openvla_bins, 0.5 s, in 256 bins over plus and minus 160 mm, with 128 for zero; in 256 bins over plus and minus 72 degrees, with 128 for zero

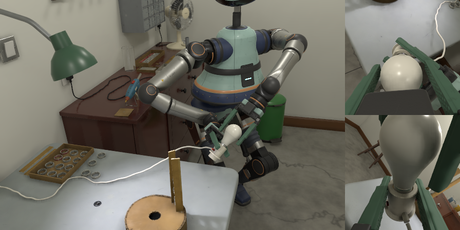R 178 126 1124, 9 45 -89, -72 -59 -37, 39. L 210 74 1138, -62 78 5, -67 -57 47, 73. Camera 719, -6 -89 -45

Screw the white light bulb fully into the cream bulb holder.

128 128 128 128 128 128 94 128 130 127 128 128 128 172
